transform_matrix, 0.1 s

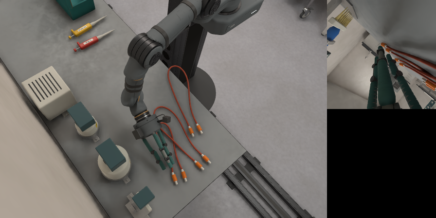R 402 -549 48, 93 -12 -35, -35 3 -94, 32. Base. Camera 533 -759 1064, -29 31 -91, 63 77 6
matrix: -0.125 -0.349 0.929 0.402 -0.992 0.034 -0.121 -0.549 0.011 -0.937 -0.350 0.048; gripper: 0.032
base: 0.000 0.000 0.000

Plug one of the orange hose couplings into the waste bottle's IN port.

matrix: -0.122 -0.350 0.929 0.424 -0.993 0.033 -0.117 -0.551 0.010 -0.936 -0.351 0.038
